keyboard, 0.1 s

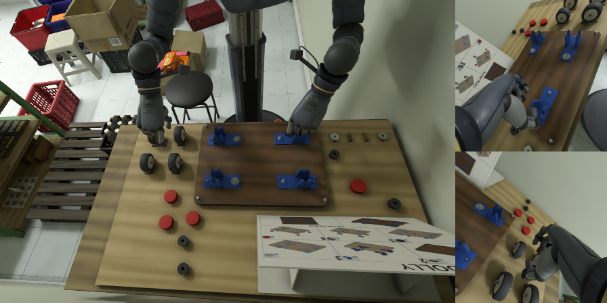R -240 554 391, 0 100 -1, -5 -1 -100, 22, tips 16 21 106, 17 73 108, 6 43 74, -10 40 66, -21 39 60. L 149 584 420, 1 98 18, 61 -15 78, 23, tips 17 -21 107, 17 -73 108, 6 -44 74, -10 -40 66, -21 -39 59. Camera 1548, -9 86 50, 99 11 0

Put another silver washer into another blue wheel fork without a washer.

L> d22 r2 k2 e3 x1
